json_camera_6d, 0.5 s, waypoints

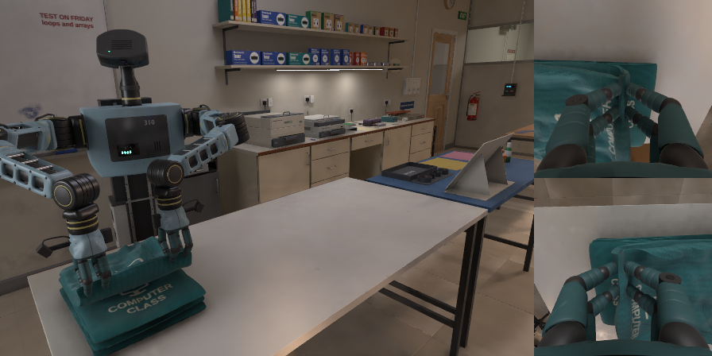R -387 242 777, 6 97 23, -64 -14 76, 3, tips 18 -12 129, 19 8 128, -19 10 128, -19 -10 129. L -234 202 899, 6 97 24, 63 14 -76, 1, tips 19 9 128, 19 -8 129, -19 -10 129, -19 8 128. Base. Camera 1346, -3 -96 -27
{"right": {"position": [-0.387, 0.242, 0.777], "rotation": [-0.766, 0.195, -0.612, -0.639, -0.143, 0.755], "gripper": 0.003, "thumb": [0.018, -0.012, 0.129], "index": [0.019, 0.008, 0.128], "middle": [-0.019, 0.010, 0.128], "ring": [-0.019, -0.010, 0.129]}, "left": {"position": [-0.234, 0.202, 0.899], "rotation": [0.770, -0.198, 0.607, 0.635, 0.144, -0.759], "gripper": 0.001, "thumb": [0.019, 0.009, 0.128], "index": [0.019, -0.008, 0.129], "middle": [-0.019, -0.010, 0.129], "ring": [-0.019, 0.008, 0.128]}, "base": [0.000, 0.000, 0.000]}

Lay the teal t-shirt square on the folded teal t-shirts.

{"right": {"position": [-0.366, 0.271, 0.760], "rotation": [-0.772, 0.193, -0.606, -0.632, -0.122, 0.765], "gripper": 0.000, "thumb": [0.018, 0.008, 0.119], "index": [0.019, -0.018, 0.112], "middle": [-0.019, -0.018, 0.111], "ring": [-0.019, 0.018, 0.111]}, "left": {"position": [-0.213, 0.232, 0.883], "rotation": [0.769, -0.199, 0.607, 0.634, 0.123, -0.764], "gripper": 0.000, "thumb": [0.019, -0.006, 0.119], "index": [0.019, 0.019, 0.111], "middle": [-0.019, 0.019, 0.111], "ring": [-0.019, -0.019, 0.111]}, "base": [0.000, 0.000, 0.000]}
